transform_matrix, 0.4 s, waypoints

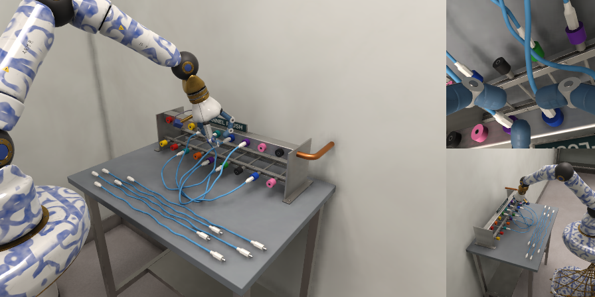R 621 -93 149, 33 -20 -92, 84 51 19, 29, tips 0 -22 132, 20 11 132, -20 11 133. Base. Camera -45 -648 511, 71 58 -41, 63 -78 0
matrix: -0.430 0.841 0.328 0.621 0.839 0.506 -0.199 -0.093 -0.334 0.189 -0.924 0.149; gripper: 0.029; thumb: 0.000 -0.022 0.132; index: 0.020 0.011 0.132; middle: -0.020 0.011 0.133
base: 0.000 0.000 0.000

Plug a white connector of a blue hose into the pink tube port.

matrix: -0.177 0.941 0.289 0.573 0.942 0.247 -0.227 -0.125 -0.285 0.232 -0.930 0.155; index: 0.020 0.012 0.132; middle: -0.020 0.012 0.133
